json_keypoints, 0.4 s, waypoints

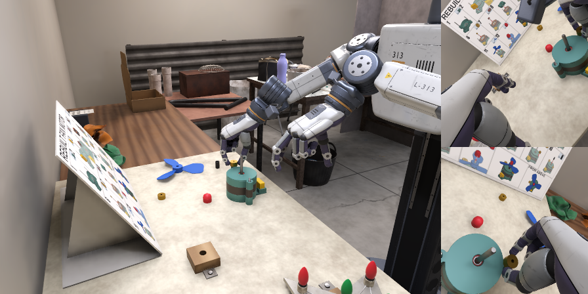R 587 -154 84, 3 -1 -100, 91 -41 3, 10, tips 15 29 124, 16 64 126, 7 44 68, -9 40 60, -21 39 55. L 528 74 162, 0 0 -100, -94 34 0, 96, tips 15 11 123, 24 -104 125, 6 -104 125, -10 -40 66, -21 -39 60. Base. Camera 942 578 462, -36 -85 -38, -92 40 -2
{"right": {"points": [583.6, -153.7, 203.7, 573.7, -148.2, 83.3, 601.2, -160.7, 84.2], "thumb": [14.6, 28.8, 124.2], "index": [15.5, 64.1, 125.9], "middle": [6.6, 44.1, 67.7], "ring": [-9.4, 39.8, 60.4], "little": [-21.3, 39.4, 54.6]}, "left": {"points": [528.2, 73.2, 282.0, 473.7, 93.3, 162.0, 582.8, 53.8, 161.9], "thumb": [14.9, 10.7, 123.4], "index": [23.9, -104.4, 124.8], "middle": [5.8, -104.1, 125.3], "ring": [-9.8, -40.1, 65.8], "little": [-21.4, -39.2, 59.7]}, "base": [0.0, 0.0, 0.000]}

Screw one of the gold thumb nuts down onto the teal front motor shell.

{"right": {"points": [584.0, -153.2, 203.4, 571.4, -161.7, 83.1, 603.1, -147.6, 83.8], "thumb": [14.4, 25.8, 124.2], "index": [15.6, 67.9, 125.8], "middle": [6.8, 43.2, 70.8], "ring": [-9.4, 39.7, 62.5], "little": [-21.3, 39.3, 56.7]}, "left": {"points": [528.2, 72.9, 281.9, 473.8, 93.0, 162.0, 582.7, 53.6, 161.9], "thumb": [15.1, 10.8, 123.4], "index": [23.9, -104.5, 125.0], "middle": [5.8, -104.3, 125.3], "ring": [-9.8, -40.1, 65.7], "little": [-21.2, -39.2, 59.8]}, "base": [0.1, 0.0, 0.000]}
